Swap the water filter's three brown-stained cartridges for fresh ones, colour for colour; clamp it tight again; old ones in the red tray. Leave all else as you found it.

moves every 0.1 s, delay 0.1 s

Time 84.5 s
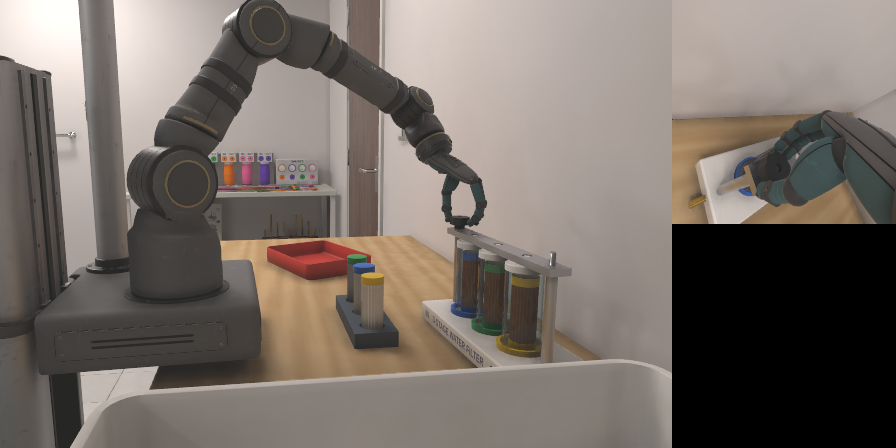C509 R555533484500600501558501419037t513514605i520564605m505564605e472460468

R499501500499562501500
R499501499499542500500
hold
R499499499500506500500
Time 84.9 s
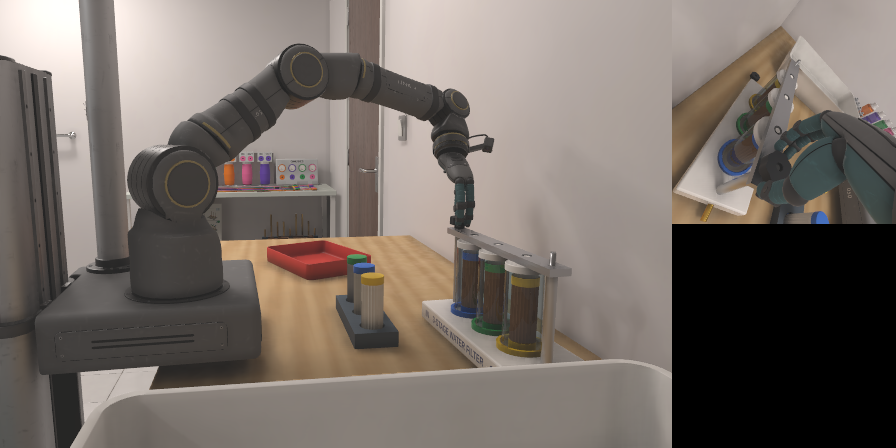C509 R555533485500600500488500401037t513514605i520564605m505564605e485476477

R500499499
hold
hold
R500499499500499500500t500505500i500496500m500497500
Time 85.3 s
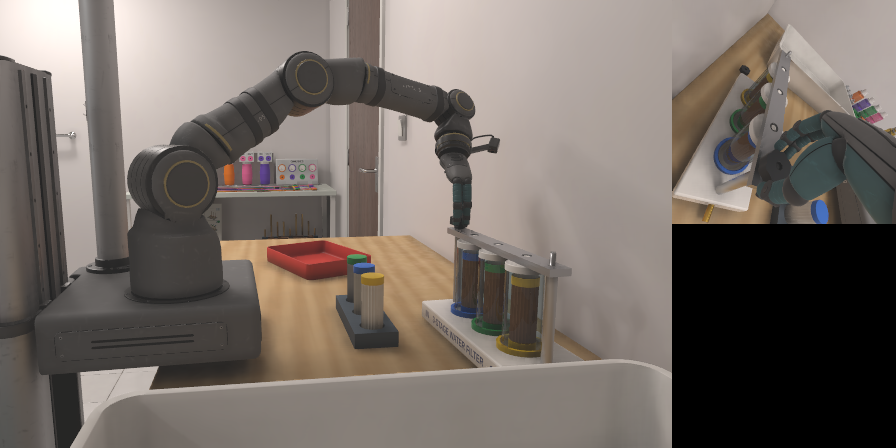C509 R554533484500600500483500402037t513514605i520564605m505564605e486477477

R500499499500498500500t500507500i500495500m500495500
R500499499500496500500i500495500m500495500
R500500499500494500500t500501499i500495500m500495500
R500500499500488500500t500505499i500498500m500498500
